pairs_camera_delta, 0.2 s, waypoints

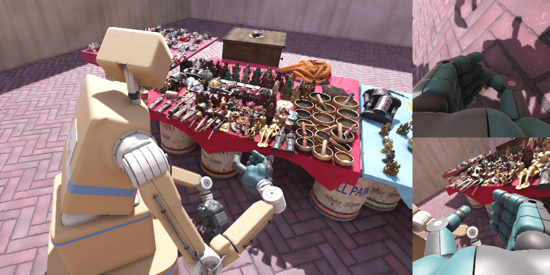R 174 105 1118, -26 -45 86, 90 20 38, 49, tips 0 -39 180, 43 36 183, 14 36 183, -14 36 183, -43 36 183. L 55 502 1295, 26 95 -20, -86 32 40, 0, tips 0 11 180, 43 -8 183, 14 -8 183, -14 -8 183, -43 -8 183. Camera 1207, 4 -82 -57

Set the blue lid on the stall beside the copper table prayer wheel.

R: position x=+0 y=+0 z=+0 thumb thumb_x=+0 thumb_y=+0 thumb_z=+0 index index_x=+0 index_y=+0 index_z=+0 middle middle_x=+0 middle_y=+0 middle_z=+0 ring ring_x=+0 ring_y=+0 ring_z=+0 little little_x=+0 little_y=+0 little_z=+0 | L: position x=-2 y=+3 z=+3 rotation rx=-0.2 ry=+0.7 rz=-0.2 thumb thumb_x=+0 thumb_y=-1 thumb_z=+0 index index_x=+0 index_y=+0 index_z=+0 middle middle_x=+0 middle_y=+0 middle_z=+0 ring ring_x=+0 ring_y=+0 ring_z=+0 little little_x=+0 little_y=+0 little_z=+0
